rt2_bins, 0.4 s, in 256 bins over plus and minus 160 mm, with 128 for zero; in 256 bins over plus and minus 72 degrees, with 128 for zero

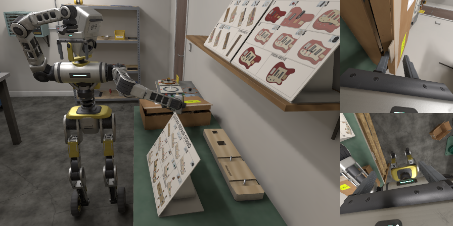R 279 22 512, 0 0 -100, 0 -100 0, 110. L 137 617 171, -82 40 -42, -39 16 91, 36. Base. Camera 1545 322 783, -90 14 -42, 14 99 4

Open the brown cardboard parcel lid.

0 128 128 128 128 128 128 0 104 125 198 129 119 128 172 128 128 128
